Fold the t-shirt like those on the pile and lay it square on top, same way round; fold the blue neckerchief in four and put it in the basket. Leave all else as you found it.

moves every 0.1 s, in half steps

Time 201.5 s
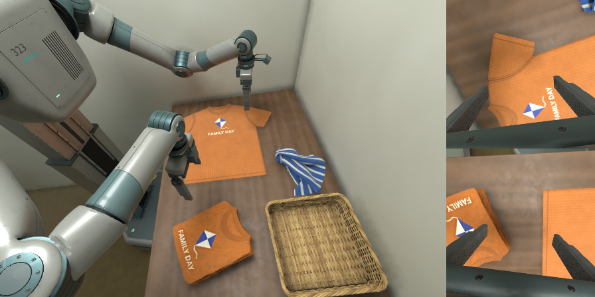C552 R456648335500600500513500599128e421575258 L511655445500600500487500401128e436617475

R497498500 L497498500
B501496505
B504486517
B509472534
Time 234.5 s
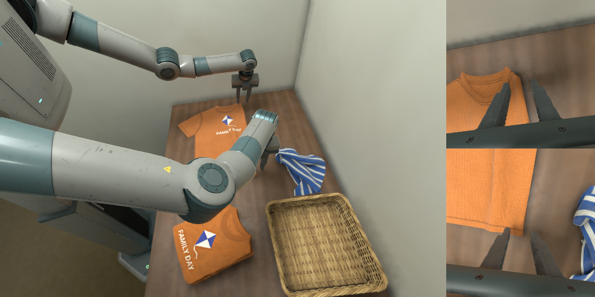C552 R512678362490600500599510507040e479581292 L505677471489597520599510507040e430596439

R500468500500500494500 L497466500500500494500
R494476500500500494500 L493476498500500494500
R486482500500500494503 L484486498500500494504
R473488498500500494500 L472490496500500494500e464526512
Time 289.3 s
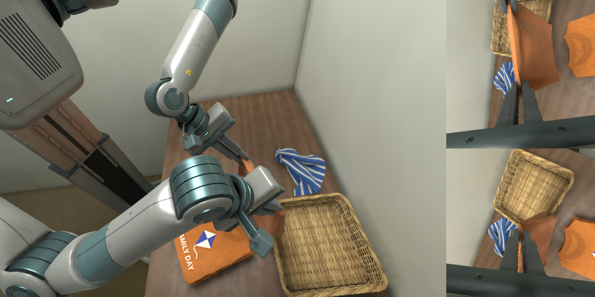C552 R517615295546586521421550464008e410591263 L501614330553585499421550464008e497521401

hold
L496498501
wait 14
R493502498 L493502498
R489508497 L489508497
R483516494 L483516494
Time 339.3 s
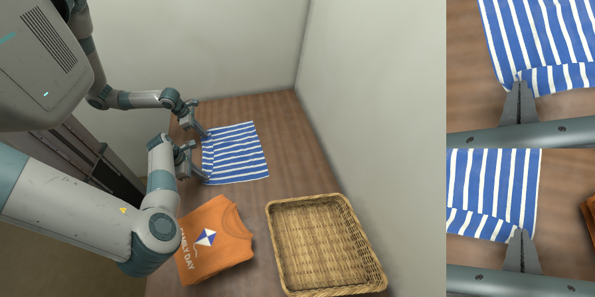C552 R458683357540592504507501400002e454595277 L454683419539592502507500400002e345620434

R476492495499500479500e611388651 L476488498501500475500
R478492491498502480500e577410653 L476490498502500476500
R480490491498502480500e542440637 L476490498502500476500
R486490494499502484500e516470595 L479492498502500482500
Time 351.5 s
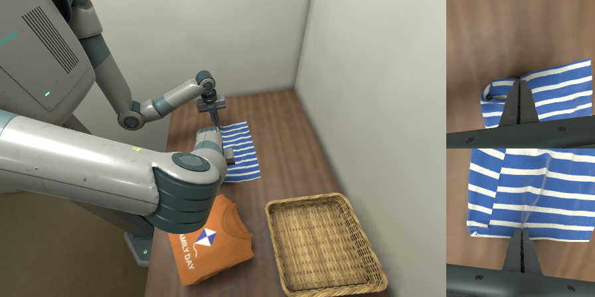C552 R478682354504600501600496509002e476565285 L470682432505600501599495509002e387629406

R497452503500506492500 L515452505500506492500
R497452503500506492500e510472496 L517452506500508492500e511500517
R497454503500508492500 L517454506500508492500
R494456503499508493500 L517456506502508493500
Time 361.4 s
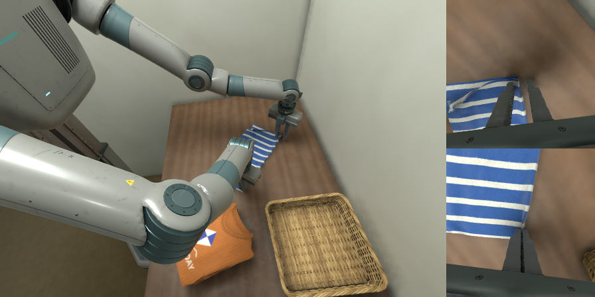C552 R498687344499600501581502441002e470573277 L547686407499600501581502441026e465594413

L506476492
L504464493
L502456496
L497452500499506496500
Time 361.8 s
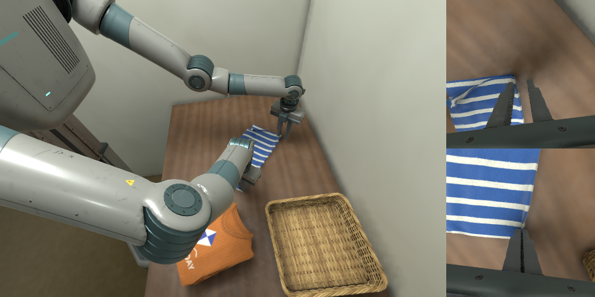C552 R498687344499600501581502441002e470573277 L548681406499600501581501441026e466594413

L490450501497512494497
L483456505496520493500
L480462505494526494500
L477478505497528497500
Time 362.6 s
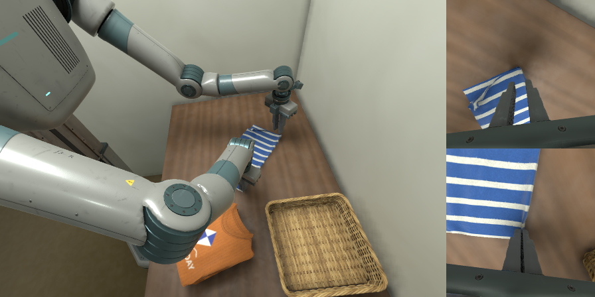C552 R498687344499600501581502441002e470573277 L541673407503600499559498420020e455604418

L462500506507534502496
L460502507507536502500
L459502506508536503500
L457502507510538502500
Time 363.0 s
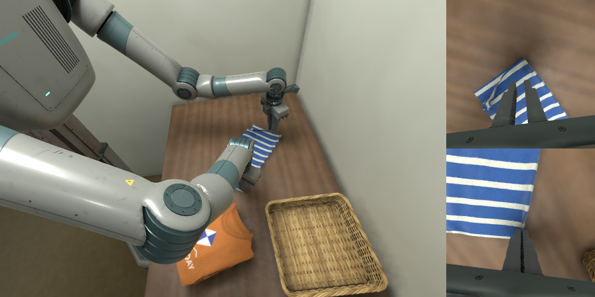C552 R498687344499600501581502441002e470573277 L535674409502600504541502409016e450608421

L455502507510538502496
L455502507511540503500
L453502509511538503500
L453504506511538503500
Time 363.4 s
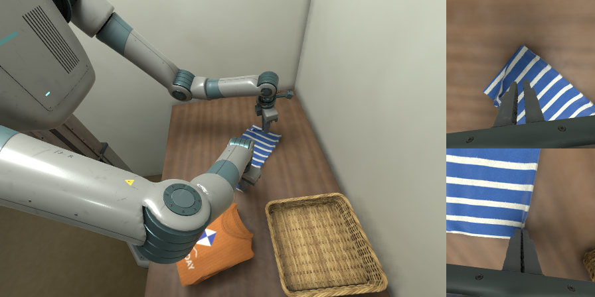C552 R498687344499600501581502441002e470573277 L527674410503599510518509402012e444612425

L455504507513538502497e472514532
L455504507513536502500
L456502506513536502500
L457502507510534502500
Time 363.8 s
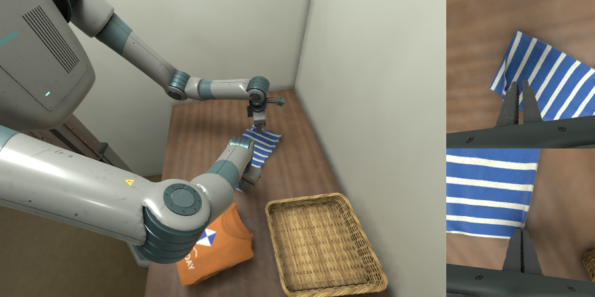C552 R498687344499600501581502441002e470573277 L520675411505599517496517401008e438615430

L460502505510532502500
L462502506510528502500
L465502503508526503492
L469502505508524503500
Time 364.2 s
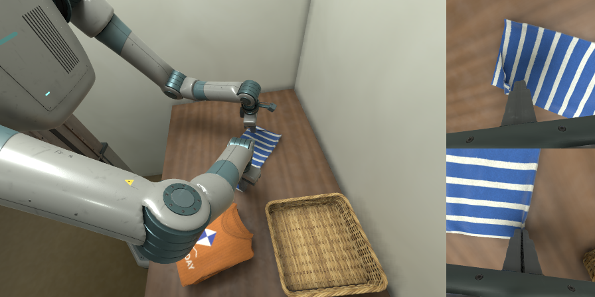C552 R498687344499600501581502441002e470573277 L514676412507598521479522405000e433617435

L472502505507522502500
L476502504507518502500
L480502502506514500500
L487500501
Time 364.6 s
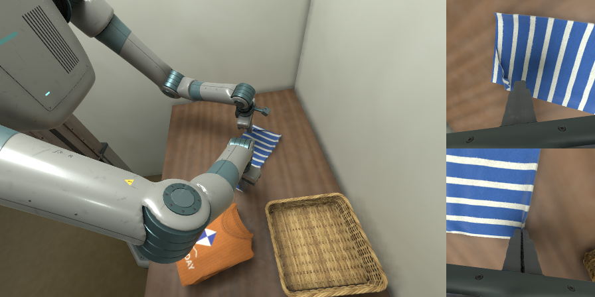C552 R498687344499600501581502441002e470573277 L510677413509597524469526408000e430618438

hold
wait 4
L500498500
hold
hold
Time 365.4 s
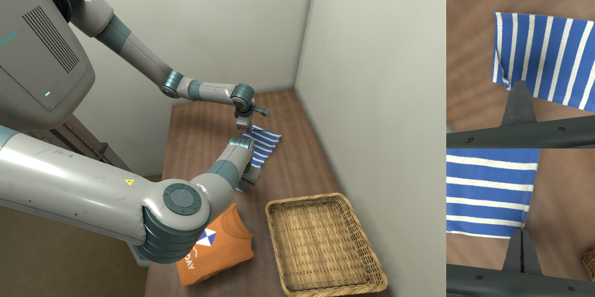C552 R498687344499600501581502441002e470573277 L510677413509597524469526409000e430618438

L499498499
hold
hold
L497508500
L496518504
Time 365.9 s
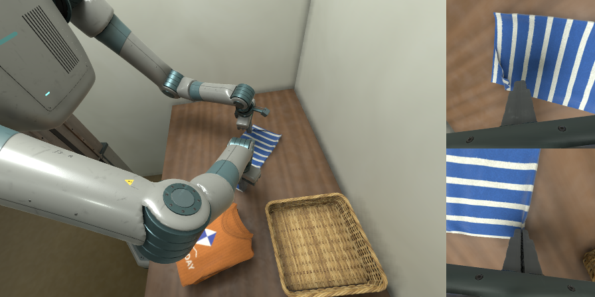C552 R498687344499600501581502441002e470573277 L510677413509597524469526409000e430618438

L494528506
L494532508
L497532508
L496530510
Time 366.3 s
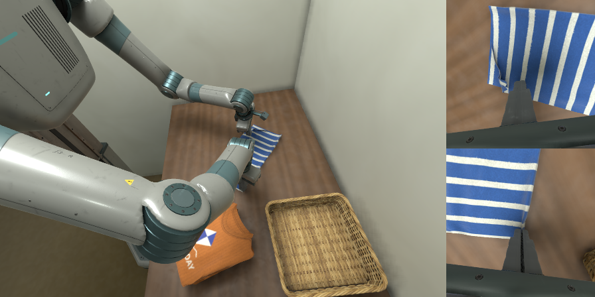C552 R498687344499600501581502441002e470573277 L510683414509597524469526409000e428619438

L498522510
L498518510
L503512511
L504508513
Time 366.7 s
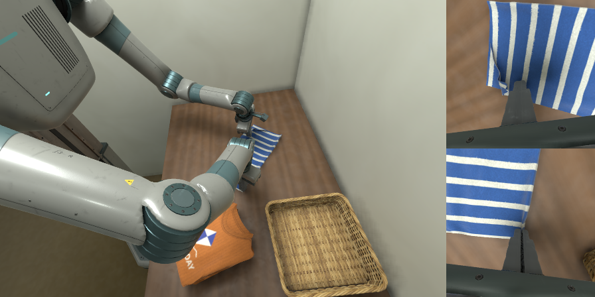C552 R498687344499600501581502441002e470573277 L510687416509597524469526409000e428619439

L504504516
L505500517
L507498521
L508498523
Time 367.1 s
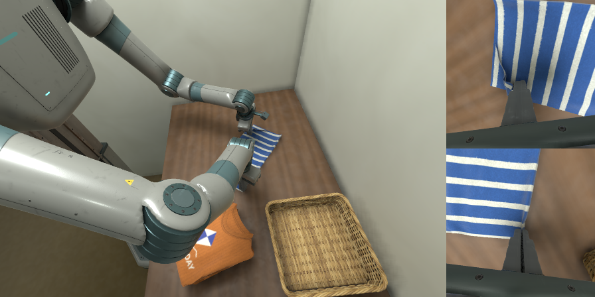C552 R498687344499600501581502441002e470573277 L511687419509597524469526409000e428618440

L509498524
L509498524
L511498526
L511498526
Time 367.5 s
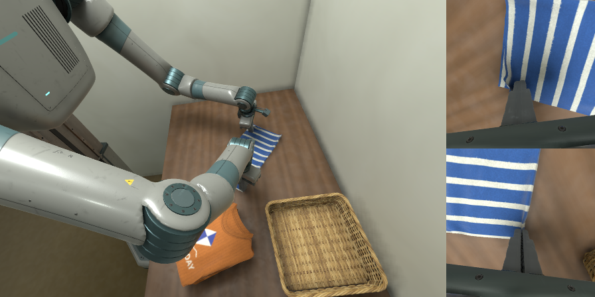C552 R498687344499600501581502441002e470573277 L513687424509597524469526409000e429618442

L509498527
L509498527
L509498527
L511498529
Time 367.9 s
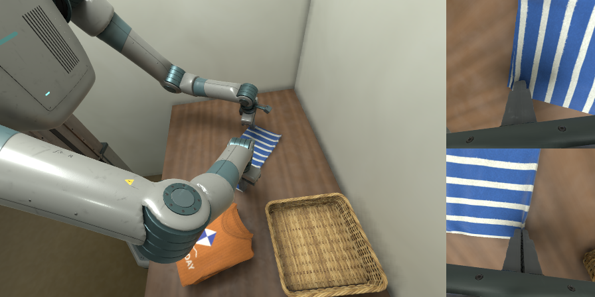C552 R498687344499600501581502441002e470573277 L515687429509597524469526409000e430616445

L509498530
L509498530
L511498529
L512496527
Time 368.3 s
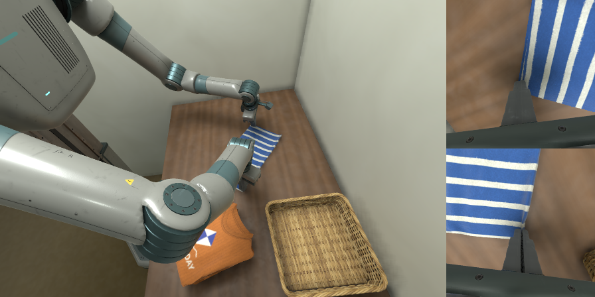C552 R498687344499600501581502441002e470573277 L517687434509597524469526409000e431615447

L511494529
L511492529
L511490526
L511486520
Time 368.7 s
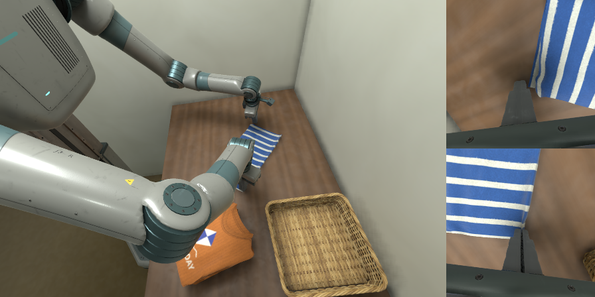C552 R498687344499600501581502441002e470573277 L519686439509597524469526409000e432614449

L507480510
L503472503
L500462497
L500456494
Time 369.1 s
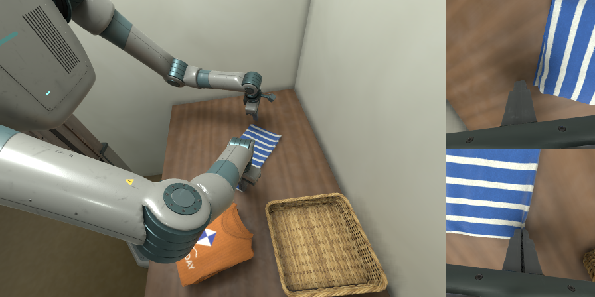C552 R498687344499600501581502441002e470573277 L520682439509597524469526409000e433613451

L500456494
L497464494
L497476497
L497488497
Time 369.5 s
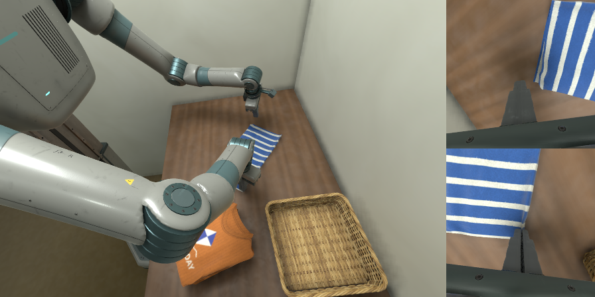C552 R498687344499600501581502441002e470573277 L520676439509597524469526409000e434612452

hold
hold
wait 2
R502498496500500500511 L497496497
R507498493500500500524 L494494494
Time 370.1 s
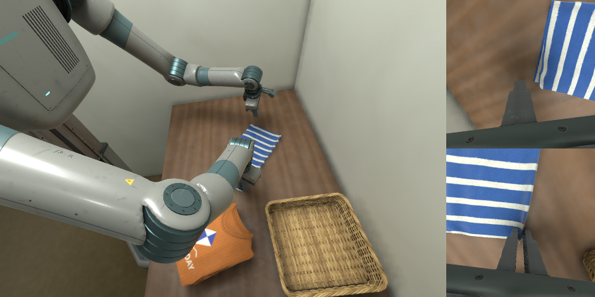C552 R498687344499600501581502441024e470573277 L520676439509597524469526409000e434612452

R512498489 L493490490
R512498489 L490490487
R512490489 L489488486
R509478492 L486490485
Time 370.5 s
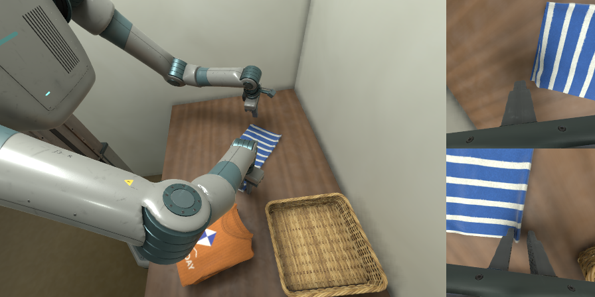C552 R500686342499600501581502441026e470573277 L519675437509597524469526409000e433613451

R507464493 L485488484
R503458494500502500500 L485490481
R503452497500506500500 L485492481
R501452501499512499503 L485494481
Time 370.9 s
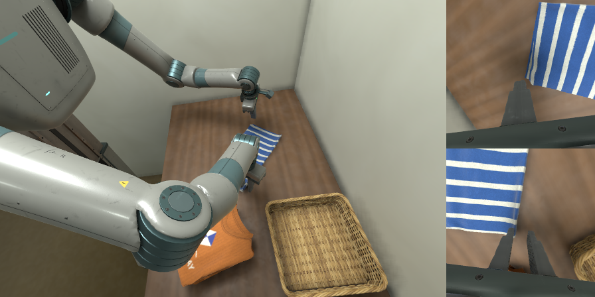C552 R502679342499600501580502439026e471569274 L517673434509597524469526409000e432614450

R500456506499518499500 L485494481
R500464508497524497500 L485496481500502500510
R503476511499528499500 L485498478499502499507
R502488514499530499500 L482498475496504498500
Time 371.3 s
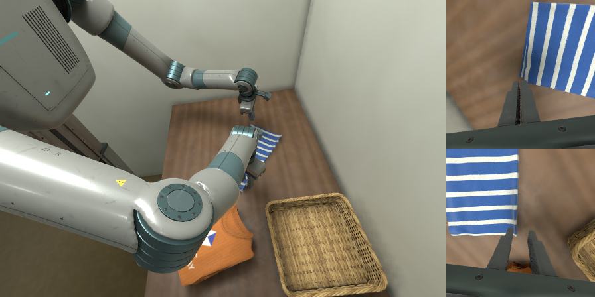C552 R502674343500600500570500429029e473566273 L515673430510597524468526409004e431615450

R505496517500532500500e505504523 L482498473496504498505
R507500519499534501500 L481498471494506497506
R509498521499534501500 L480498470494506497500
R511498523499536501500 L477498470492506497500
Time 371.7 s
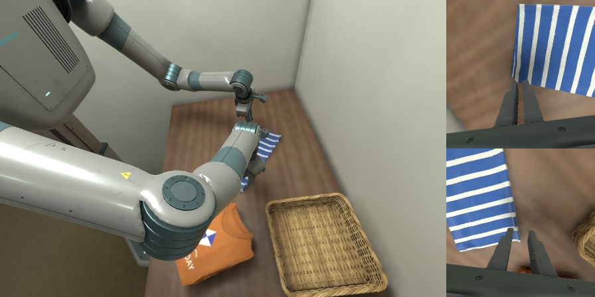C552 R504674347499600500554500416029e473567277 L511673426512597520465523409010e428616449

R512498527500538500500 L478498468492508497500
R513498529500540500500 L477498467492508497504
R515498530500542500500 L478498465490510496500
R515498533500542500503 L475498465489510497503
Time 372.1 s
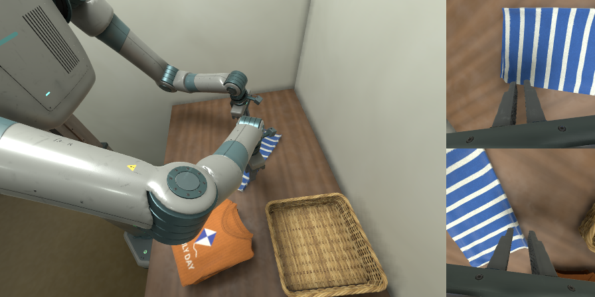C552 R506674352499600500532500405029e473569282 L508673420515598514461519410017e424618449

R516498534500542500500 L475500465489510497500
R516498534500542500500 L478498465489510494500
R519498534500544500500 L477498464489510494500
R519498534500544500500 L477498464487512495505
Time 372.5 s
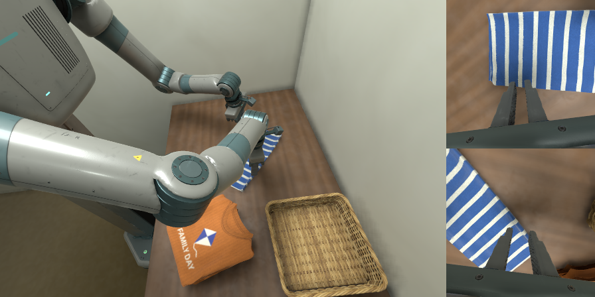C552 R510674358498600500507500400032e473571289 L504673414518598507456514411022e418620450

R517498536500544500500 L477498464487512495500
R517498536500542500500 L477498467487512495500
R518498533500540500500 L477498467487512495500
R518498533500540500500 L478498468490510496504
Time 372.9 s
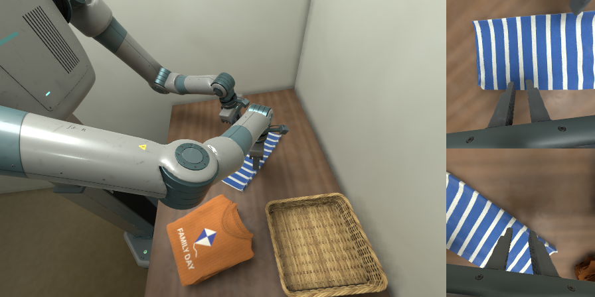C552 R513674364497600500482500402032e473573297 L500673408521598498450509414026e414621452

R518496533501538499500 L478498468490510496500
R516496532501538499503 L481498468490510496503
R516498529500536500500 L481498471489510497500
R516498529501534501500 L482498473490510496500
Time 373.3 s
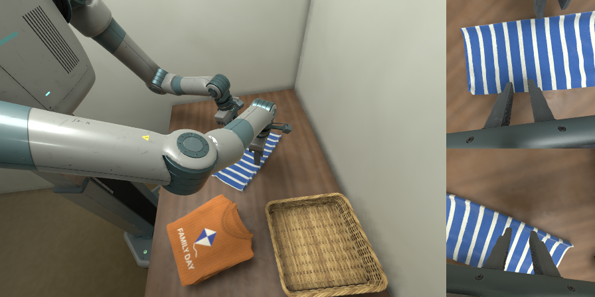C552 R517674370497600501460500408035e473574304 L497673403523597491445505417029e410621452

R513498526500530500500 L482498475490508496500
R512498524500528500500 L484498477490508496505
R509498521500524500500 L485498478492508497500
R509498519500522500500 L488496478493508498500
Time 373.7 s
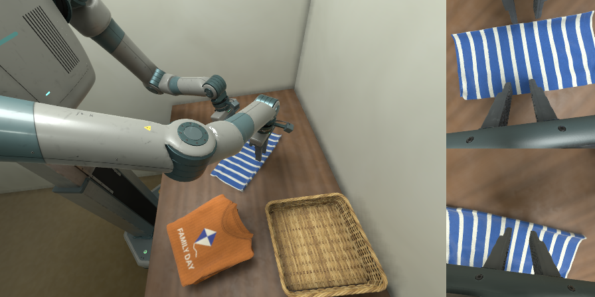C552 R519674374497600502446500416035e472574311 L495673400524596484441502419034e406622453

R508498514501518499500 L489498483494506497500
R507496513501514499500 L492498486496504498500
hold
R500496503500504500500 L496498493499502499503
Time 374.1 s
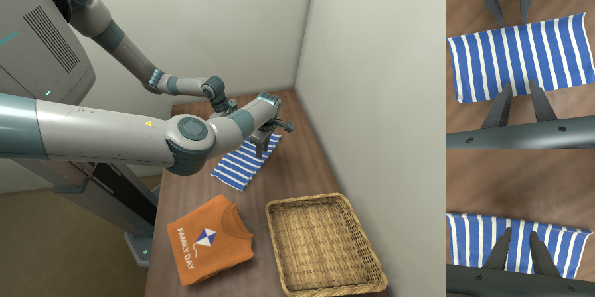C552 R520674377497600502439500421035e471574314 L494673398525595481439500421035e405622454

L497498497
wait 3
R497498497
hold
hold
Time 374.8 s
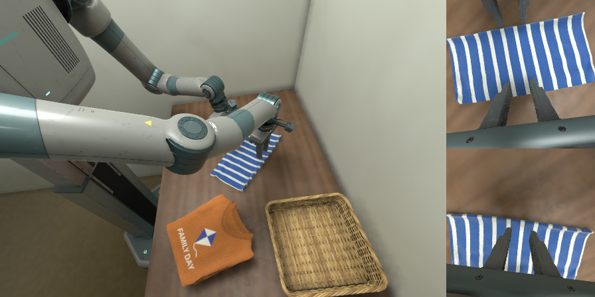C552 R520674377497600502439500421035e471574315 L494673398525595481439500421037e405622454

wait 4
R497502497 L499502499
R497514497e500514503 L499514499e506514500
R497528497e500530503 L497530497e506530500
R497534497e501538501 L497536497e506540500
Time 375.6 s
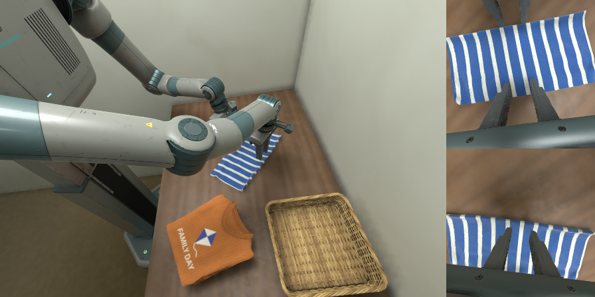C552 R520676376497600502439500421035e471576315 L494676398525595481439500421037e405624454

R499526499e500532503 L499528499e504532499
hold
hold
hold
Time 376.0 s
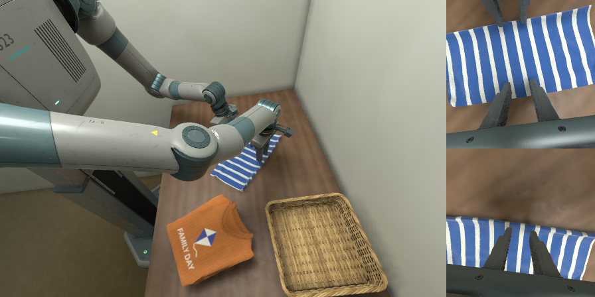C552 R521680377497600502439500421035e471580314 L494679398525595481439500421037e405628454

R496504498500498500500 L496504496500496500500
R497512503500494500500 L497512494500494500500
R498520504500492500500 L497518491500490500500
R500522506500490500500 L497522491500490500500
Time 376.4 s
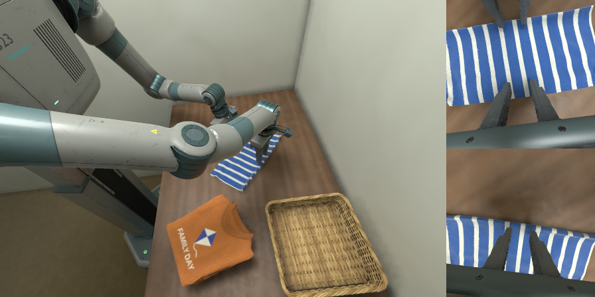C552 R520682377497600502441500419035e470581317 L493681397525595482441500419037e404629453

R498522504500490497500 L497522491500490500500
R497520503 L497520491500492500500
R496516501 L497518494
R499514499500498500500 L497514497
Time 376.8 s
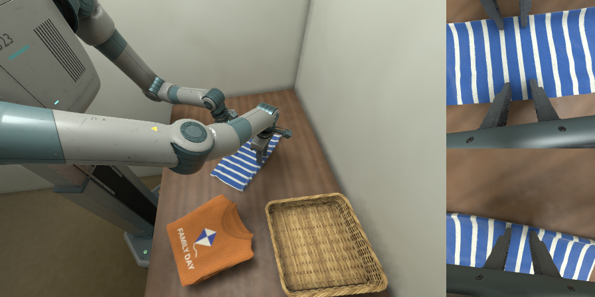C552 R520686378497600502445500417035e469582320 L493685396526595483445500416037e403630450

R499512499 L499512499
R499510499 L499510499
R496508498 L499508499
R497506497 L497508500
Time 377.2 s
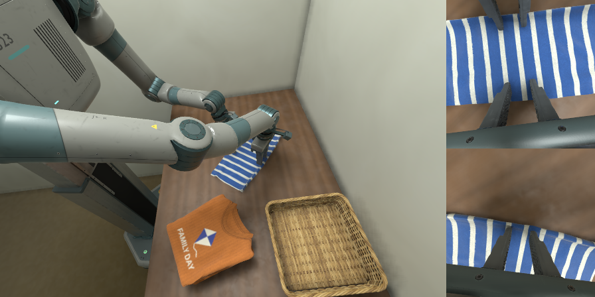C552 R521688378497600502445500416035e468583323 L493687396526595483445500416037e402630450

R497506497 L499504499500500500497
L499504499
hold
hold
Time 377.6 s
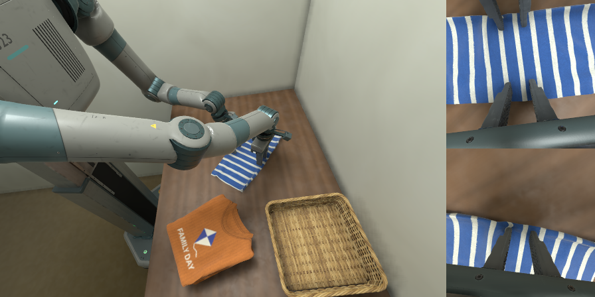C552 R521688378497600502445500416035e467583324 L493688396526595483446500416034e402630450

hold
hold
hold
R497502497500500500494 L497504500501500501495
hold
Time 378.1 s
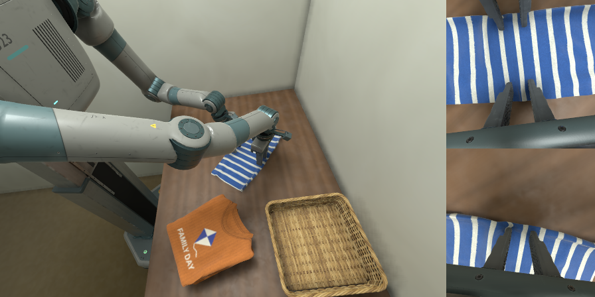C552 R521688378497600502445500416029e467583324 L493688396526595483446500416030e402630450

hold
L497504497500500500500
R497502497500500500495 L497504497500500500494
hold
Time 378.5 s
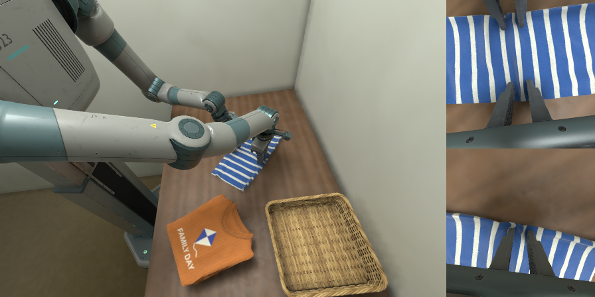C552 R521688378497600502445500416025e467583324 L493688396526595483446500416024e403630450

L497504500
hold
R497502497500502500494 L497504500500500500495
hold
hold
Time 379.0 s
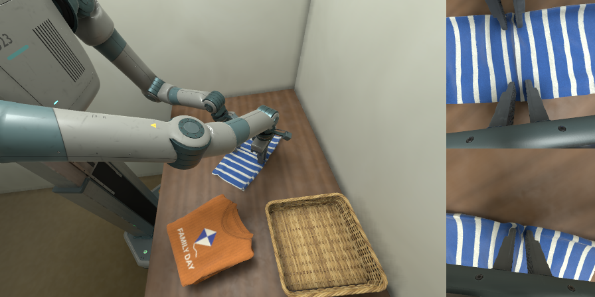C552 R521688378498600502445500417019e467583324 L493688396526595483446500416020e402630450

hold
R496500496501500501495 L497504500501500501494
hold
hold
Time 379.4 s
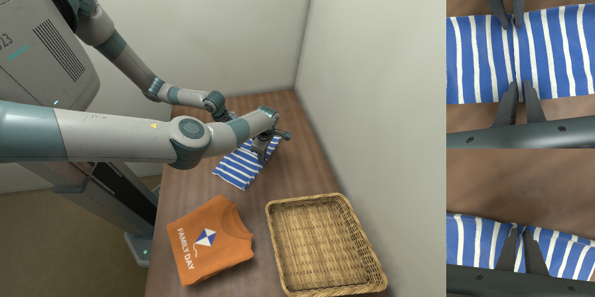C552 R521688378497600502445500417014e467583324 L494688396526595483446500416014e403630450

R497500497500500500500
R497502497500500500495 L497504500500500500495
hold
hold
